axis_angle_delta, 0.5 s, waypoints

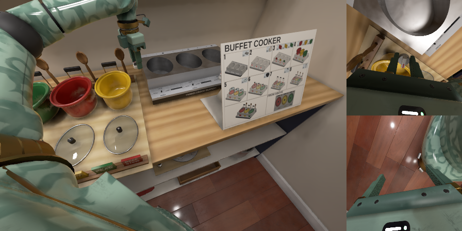R 83 -323 363, -26 0 -97, -1 100 0, 110. L 543 428 998, -1 1 -100, -33 -94 0, 29. Base. Head 30 50. Camera 179 39 1263, 56 32 -77, 50 -87 0

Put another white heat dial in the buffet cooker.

right position: 0.0 0.0 0.0
left position: 3.4 -6.7 -0.6; rotation: 0.00 -0.01 -1.00 33.5; gripper: 0.1
base: 0.0 0.0 0.0
